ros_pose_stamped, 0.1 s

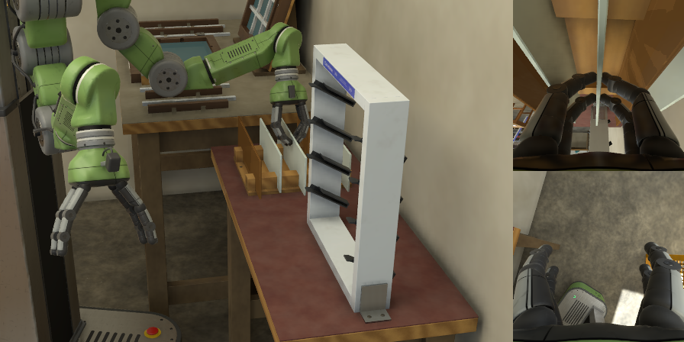R 270 -531 944, 15 -42 -89, -79 -59 15, 126, tips 18 -74 147, 18 74 147, -18 74 147, -18 -74 147. L 512 231 816, 13 -38 -92, 95 32 0, 2, tips 18 9 147, 18 -9 148, -18 -9 148, -18 9 147. Base. Camera 636 -1527 1557, -11 90 -43, 99 12 0
right_pose: {position: {x: 0.2703, y: -0.5308, z: 0.9439}, orientation: {x: 0.876, y: -0.423, z: 0.163, w: 0.163}}
right_gripper: {position: 0.1261}
right_thumb: {thumb_x: 0.0185, thumb_y: -0.0738, thumb_z: 0.1467}
right_index: {index_x: 0.0184, index_y: 0.0737, index_z: 0.1467}
right_middle: {middle_x: -0.0184, middle_y: 0.0737, middle_z: 0.1467}
right_ring: {ring_x: -0.0184, ring_y: -0.0737, ring_z: 0.1467}
left_pose: {position: {x: 0.5118, y: 0.2311, z: 0.8161}, orientation: {x: 0.572, y: 0.794, z: -0.119, w: 0.168}}
left_gripper: {position: 0.0018}
left_thumb: {thumb_x: 0.0184, thumb_y: 0.0085, thumb_z: 0.1475}
left_index: {index_x: 0.0184, index_y: -0.0093, index_z: 0.1476}
left_middle: {middle_x: -0.0184, middle_y: -0.0094, middle_z: 0.1477}
left_ring: {ring_x: -0.0184, ring_y: 0.0091, ring_z: 0.1474}
base: {forward: 0.0000, left: 0.0000, turn_left: 0.000}

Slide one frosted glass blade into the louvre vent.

right_pose: {position: {x: 0.2706, y: -0.5308, z: 0.9438}, orientation: {x: 0.876, y: -0.423, z: 0.163, w: 0.163}}
left_pose: {position: {x: 0.5119, y: 0.2307, z: 0.8155}, orientation: {x: 0.572, y: 0.794, z: -0.119, w: 0.168}}
left_gripper: {position: 0.0000}
left_thumb: {thumb_x: 0.0184, thumb_y: -0.0089, thumb_z: 0.1364}
left_index: {index_x: 0.0184, index_y: 0.0179, index_z: 0.1310}
left_middle: {middle_x: -0.0184, middle_y: 0.0178, middle_z: 0.1310}
left_ring: {ring_x: -0.0184, ring_y: -0.0171, ring_z: 0.1312}
base: {forward: 0.0001, left: -0.0001, turn_left: 0.000}
